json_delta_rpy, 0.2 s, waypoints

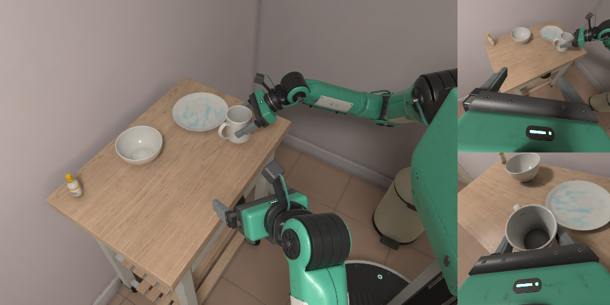R 525 -437 958, 80 13 -58, 15 -99 -1, 77. L 521 -25 1178, 39 -71 -58, -91 -40 -13, 110. Camera 561 339 1743, -1 -64 -77, -100 1 0

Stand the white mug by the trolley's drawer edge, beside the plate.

{"right": {"position": {"x": -20.6, "y": -36.4, "z": -7.2}, "rotation": {"roll": -0.4, "pitch": 0.0, "yaw": -7.0}, "grip": 0.61}, "left": {"position": {"x": -0.4, "y": 0.0, "z": 0.1}, "rotation": {"roll": 0.0, "pitch": -0.1, "yaw": 0.0}}}
